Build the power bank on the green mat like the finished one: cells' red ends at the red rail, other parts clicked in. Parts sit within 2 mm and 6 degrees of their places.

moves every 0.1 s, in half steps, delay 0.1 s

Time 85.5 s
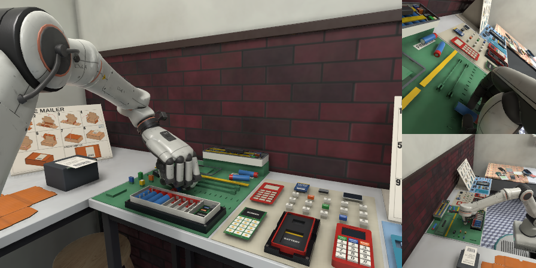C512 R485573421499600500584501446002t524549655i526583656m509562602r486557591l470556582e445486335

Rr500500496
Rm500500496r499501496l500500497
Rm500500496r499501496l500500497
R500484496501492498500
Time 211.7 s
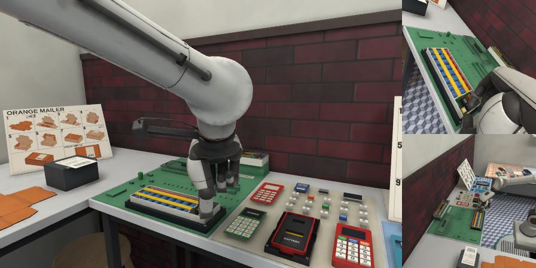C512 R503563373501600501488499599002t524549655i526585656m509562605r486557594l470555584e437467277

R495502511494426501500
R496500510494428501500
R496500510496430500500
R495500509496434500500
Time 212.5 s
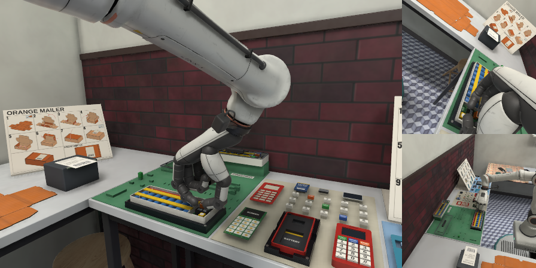C512 R502564377505600498419505558002t524549655i525585656m509562605r486557594l470555584e456470295

R499520497499500502500i501500500
R499518497t500502499i501498500
Rt500505499i501495500
R500502500t500505500
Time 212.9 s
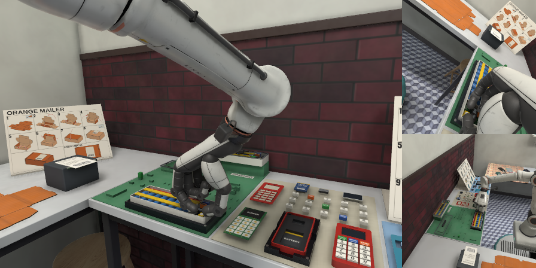C512 R502568376504600498419505558000t524551654i527582657m508562605r486557594l470555584e457471296

Ri499495500
Rt500498500i499500500
R498502499t500500499i500498498m500500499r500500499l500500499
Rt501503498i501496497m500500496r500500496l500501497
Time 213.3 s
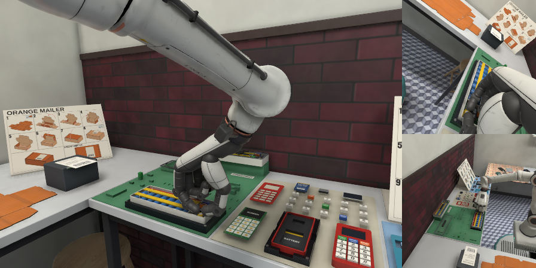C512 R502568377504600498419505558000t524552654i526580657m509562605r486557594l470555584e457471296

Rt501505498i501495497m500500495l501501496
Rm500500495r500500496l501501496
Rm500500496r500500496l501501497
Rm500500496r500500496l501501497
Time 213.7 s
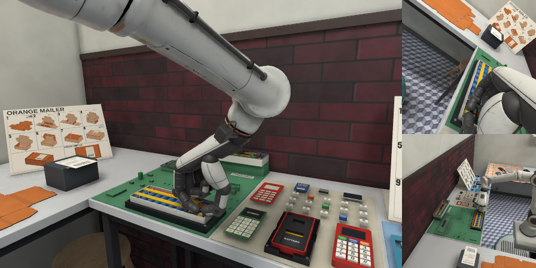C512 R502568377504600498419505558000t525552654i526580656m509562598r486557588l470557579e457471296

Rm500500496r500501496l500501497
Rm500500496r500501496l500501497
Rm500500496r500501496l500501497
R501492498495500504500m500500496r499501496l500501497
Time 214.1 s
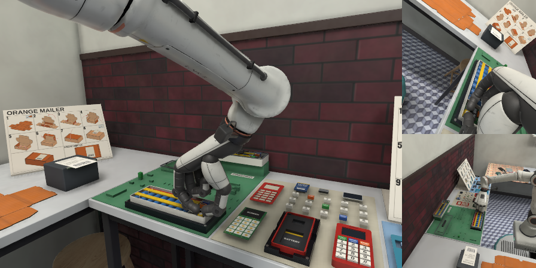C512 R502568377504600498419505558000t525552654i526580656m509562593r486558583l470558575e457471296

R503482499490502508500
R503478499488502509500t500503499i500496499m500502498r499502498l500501498
R503478499489502507500t500502500i500498500m500502500r500502500l501500500
R503486499492502505500t500502499i500498499m500500502r500501501l501499502
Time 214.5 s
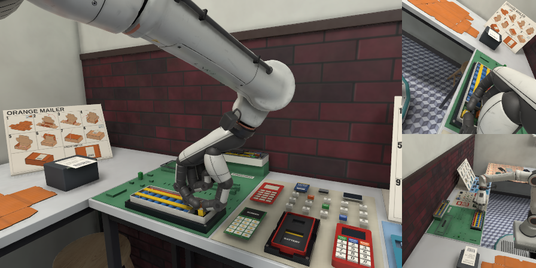C512 R502564376498599490419505559000t524552654i526580657m509564590r486560580l469560573e460472300

Rm500499503r500500502
Rt500503499i500497499m500499503r500500502l501499502
Rr500500502
Rm500500502l500499501
